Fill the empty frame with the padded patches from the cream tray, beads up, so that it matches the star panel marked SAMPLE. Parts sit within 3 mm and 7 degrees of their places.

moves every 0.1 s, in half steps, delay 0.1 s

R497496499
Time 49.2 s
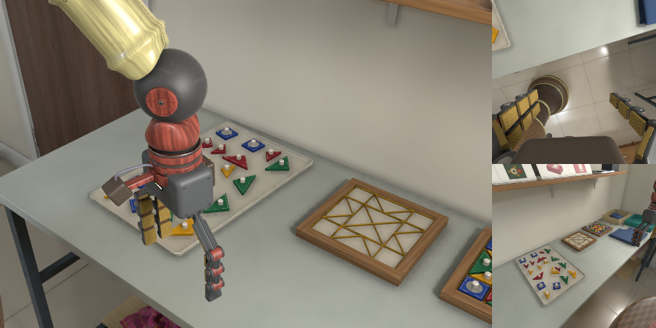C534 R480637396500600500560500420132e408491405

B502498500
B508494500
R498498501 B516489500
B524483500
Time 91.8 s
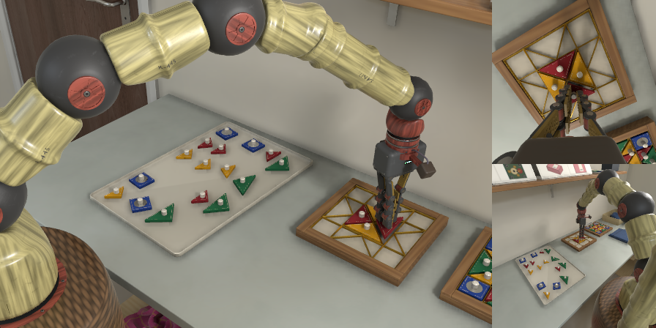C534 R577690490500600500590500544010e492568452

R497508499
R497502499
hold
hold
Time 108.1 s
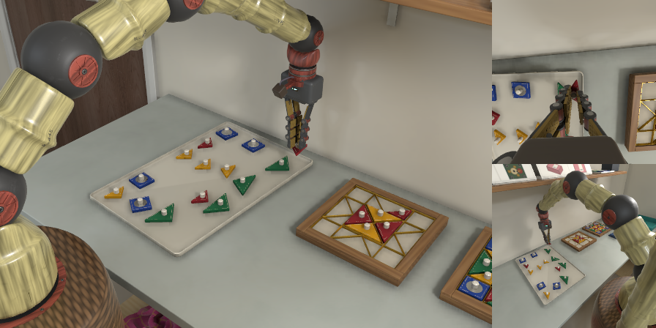C534 R538683552500600500579500439010e471567483

R596490409500458500500
R592494404499458498500
R587498403499458498500
R581502401499458498500
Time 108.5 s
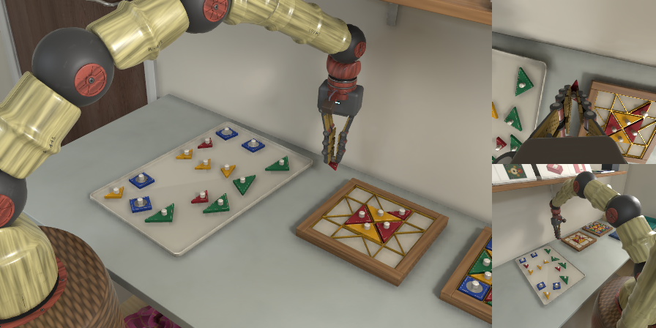C534 R558682534500600500594500465010e481569473

R573506404499458498500
R561508415499464498500
R548510428499470498500
R531508449499478498500
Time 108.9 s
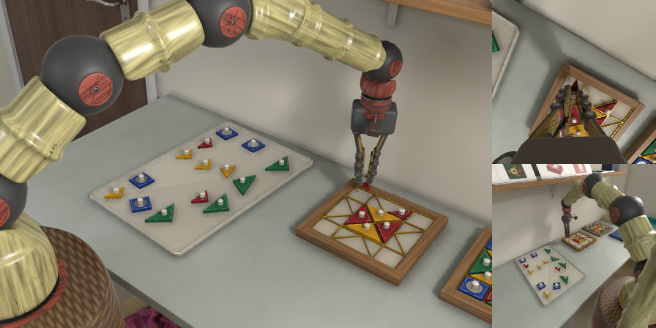C534 R571684516500600500600500490010e488571465

R517508467500486500500
R506502484
hold
R497496499499500498500
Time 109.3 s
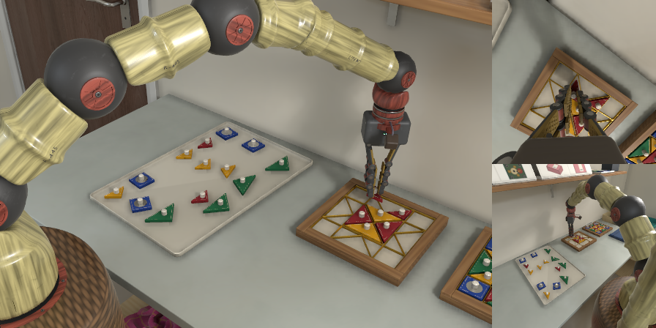C534 R574686512499600500600501496010e490572463

R497496499
hold
R500504500
R498518501
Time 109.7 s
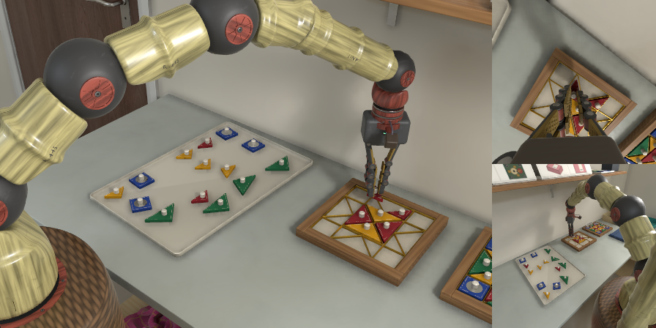C534 R574686512500600500600500496010e490573463

R498526501
R497524499
R499516498
R498510497
